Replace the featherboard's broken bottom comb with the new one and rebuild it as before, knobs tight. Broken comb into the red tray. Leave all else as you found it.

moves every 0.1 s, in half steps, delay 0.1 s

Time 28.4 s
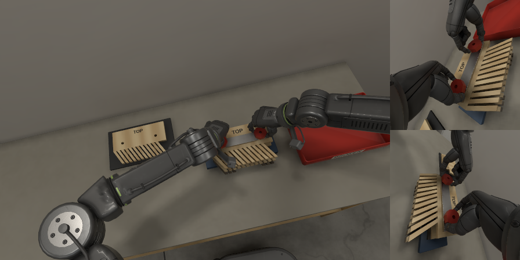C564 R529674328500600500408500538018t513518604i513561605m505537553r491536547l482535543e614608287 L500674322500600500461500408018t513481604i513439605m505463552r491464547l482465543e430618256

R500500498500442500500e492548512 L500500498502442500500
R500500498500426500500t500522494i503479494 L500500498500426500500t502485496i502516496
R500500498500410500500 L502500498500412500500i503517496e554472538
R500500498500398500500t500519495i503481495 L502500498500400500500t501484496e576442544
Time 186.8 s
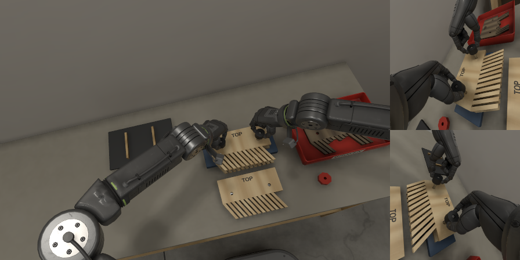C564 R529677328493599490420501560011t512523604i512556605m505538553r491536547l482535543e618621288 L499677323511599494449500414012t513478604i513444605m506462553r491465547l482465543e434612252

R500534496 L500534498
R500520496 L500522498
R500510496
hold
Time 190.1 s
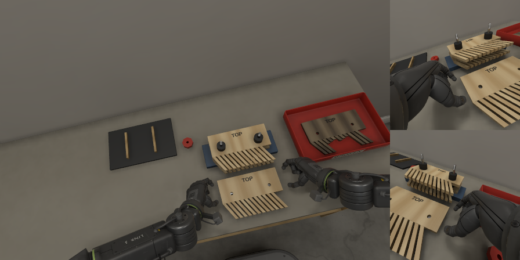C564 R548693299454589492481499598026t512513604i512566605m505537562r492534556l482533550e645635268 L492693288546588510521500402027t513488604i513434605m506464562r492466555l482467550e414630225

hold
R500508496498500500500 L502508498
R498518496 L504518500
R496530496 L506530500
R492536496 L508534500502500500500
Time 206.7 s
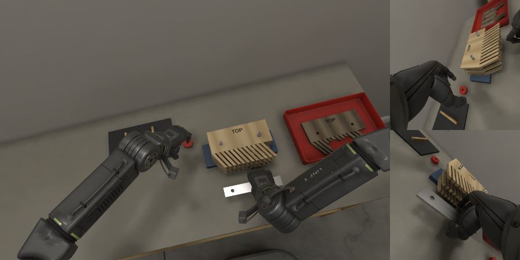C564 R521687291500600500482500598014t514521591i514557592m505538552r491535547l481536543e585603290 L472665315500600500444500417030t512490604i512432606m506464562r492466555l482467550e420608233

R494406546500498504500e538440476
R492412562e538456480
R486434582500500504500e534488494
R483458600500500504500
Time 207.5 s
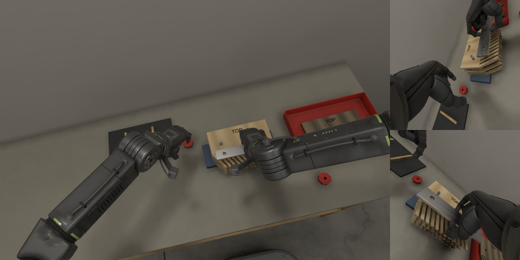C564 R516671316496600498481501598014t514521591i514557592m505538552r491535547l481536543e593596287 L472665315500600500444500417030t512490604i512432606m506464562r492466555l482467550e420608233

R492518556e484526510
R496516532502500502500e488516506
hold
hold
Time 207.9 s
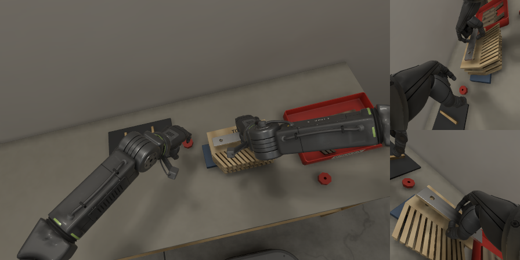C564 R515674325496600498480501598014t514521591i514557592m505538552r491535547l481536543e591600289 L472665315500600500444500417030t512490604i512432606m506464562r492466555l482467550e420608233

hold
hold
hold
R502500498
R502502498
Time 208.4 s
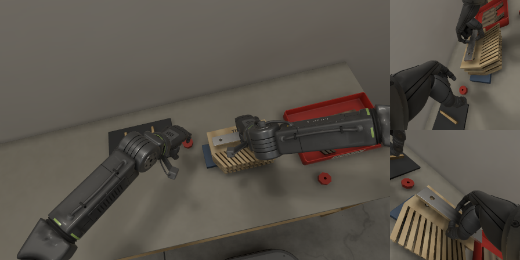C564 R514675326495600499480500598014t514521591i514557592m505538552r491535547l481536543e590600289 L472665315500600500444500417030t512490604i512432606m506464562r492466555l482467550e420608233

R502504498
R502506498
R502510496
R504510496
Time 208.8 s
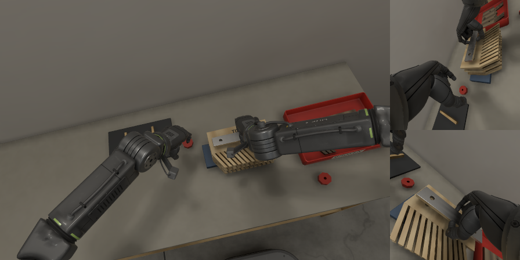C564 R514676326495600499480500598014t514521591i514557592m505538552r491535547l481536543e590601289 L472665315500600500444500417030t512490604i512432606m506464562r492466555l482467550e420608233

R504508498
R502504498
R502500498
hold
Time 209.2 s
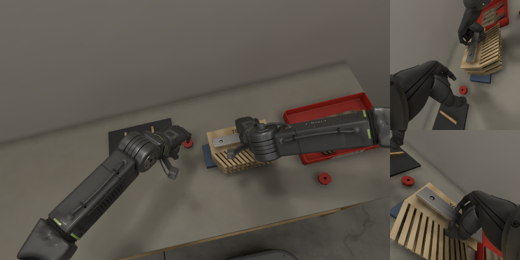C564 R515677326495600499480500598014t514521591i514557592m505538552r491535547l481536543e590602290 L472665315500600500444500417030t512490604i512432606m506464562r492466555l482467550e420608233

hold
R502500498
R502504498
R502510498500498500500
R502514498
R502514498
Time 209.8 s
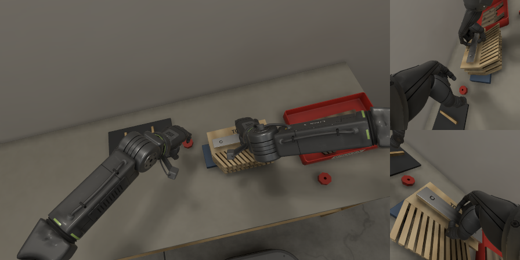C564 R514678326495600498480501598014t514521591i514557592m505538552r491535547l481536543e590603290 L472665315500600500444500417030t512490604i512432606m506464562r492466555l482467550e420608233

R502510498
R502506498
R502502498500502502500
hold
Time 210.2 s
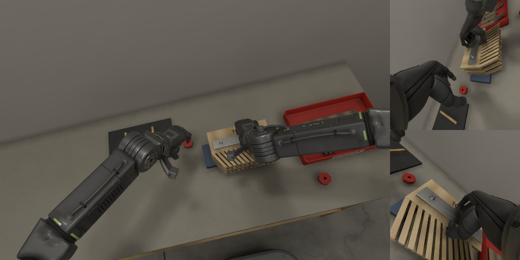C564 R514681326495600498479501598014t514521591i514557592m505538552r491535547l481536543e590604290 L472665315500600500444500417030t512490604i512432606m506464562r492466555l482467550e420608233

R502500498t500508497i501492496r500501500
R502500498500500500500t500503499i500497499
Rt500499500i500501500r500499500
R502498498t500498500i500501500r500499500
Rt500497500i500502500
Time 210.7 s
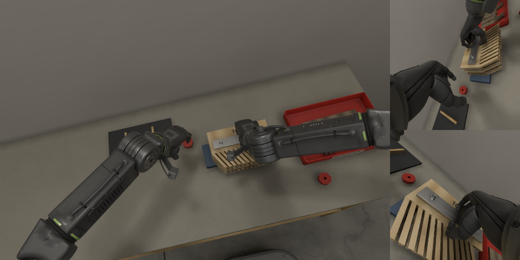C564 R514681326495600498480501598015t514520591i514558592m505538552r491535547l481536542e590604291 L472665315500600500444500417030t512490604i512432606m506464562r492466555l482467550e420608233

Ri500502500
Rt500498500i500503500
Rt499497500i499504500m500499504r500500502l500499503
Rt500498500m500498506r500499505l500499502
Rm500499507r500499504l501498505
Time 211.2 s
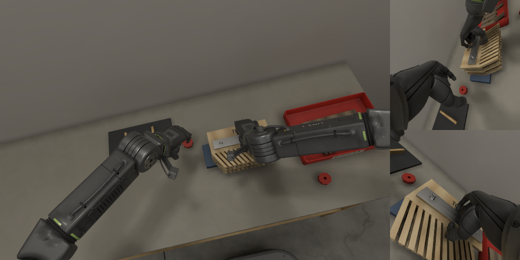C564 R514681326495600498480501598020t513517591i514561592m505538553r491535547l481535543e590604291 L472665315500600500444500417030t512490604i512432606m506464562r492466555l482467550e420608233

Rt500498500i500502500m500500505l500499502
R502496498t500497500i500503500m500501504r500501503l501498503
R502490498t500498500l501499502
R502476498t498496500i499504500m500500502r500501503l501499502
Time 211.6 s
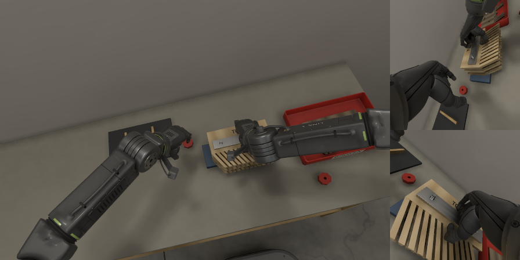C564 R514681326495600498480501598024t513514591i513564592m505537560r491534552l482533547e590604290 L472665315500600500444500417030t512490604i512432606m506464562r492466555l482467550e420608233

R502460498r500500502
R502454498t499498500l500500501e504474492
R504456498t501499500r500499501e504474492
R504468498
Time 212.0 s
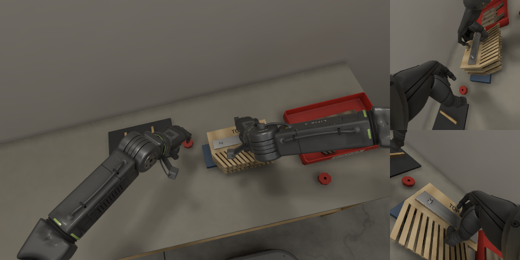C564 R514676326495600498480501598029t512510591i513568592m505537562r492534555l482532549e590602290 L472665315500600500444500417030t512490604i512432606m506464562r492466555l482467550e420608233

Rl500500501
hold
hold
hold
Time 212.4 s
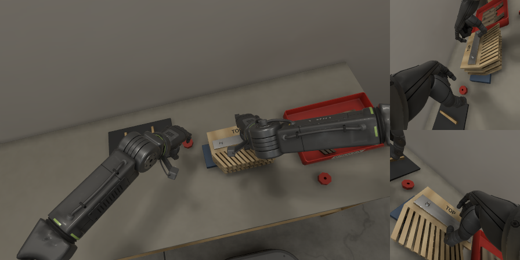C564 R515673326495600498480501598030t513510591i513568592m505537562r492534555l482532550e591599289 L472665315500600500444500417030t512490604i512432606m506464562r492466555l482467550e420608233

Ri500501500
Rt501499503i500503504
Rt501494509i499509510
Rt502486512i499516512
Rt499483509i500514508
Rt500487504i501510502
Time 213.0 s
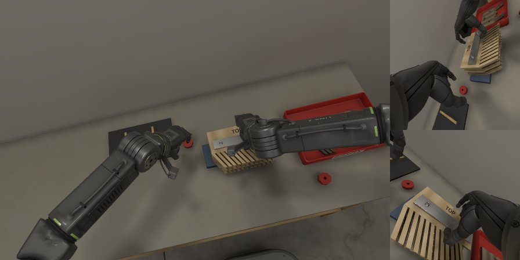C564 R515672326495600498480501598041t514504600i512579602m505537562r492534556l482532550e591599289 L472665315500600500444500417030t512490604i512432606m506464562r492466555l482467550e420608233

Rt499492500
hold
hold
R508494496502494500500 L502500500
R518488492502486500500t499502501i500498501 L502502504
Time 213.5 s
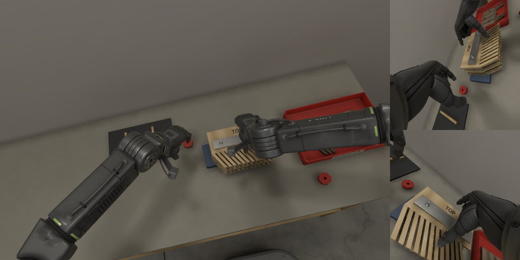C564 R515673326495600498480501598061t513490603i513589604m505537562r492534556l482532550e591599289 L472665315500600500444500417030t512490604i512432606m506464562r492466555l482467550e420608233

R540486482502474500500t499504501i500496501 L502506510500498500500
R562486472502464500500t499509503i500491503m500500498r500500498l500501498 L502510516
R582490462500456498500t500504501i500497501m499500500r501500500l500501500 L502514520500496500500
R596494455502450498500t500504501i500494501r500500499e618494467 L502516524500494500500
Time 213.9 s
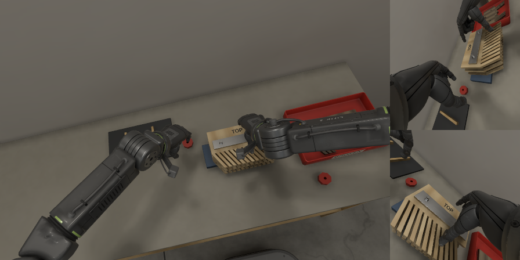C564 R519671324495600499469500595055t512493604i513584605m505537562r492534555l482532550e598598288 L472666316500600500445500417030t512490604i512432606m506464562r492466555l482467550e421608234

R602500451500448498500t500499499i500500499m500500501r500500501e622500459 L502520526
R602506451500448498500t500501500i500499500e628518455 L500524528502494500500
R600518451500448498500t500509501i500494501m501500499r500500499l501500499e628544453 L500530528502494500500
R598528453502448500500t500503500i500496500m500500501r500500501l501500500e622558449 L500538528502492500500
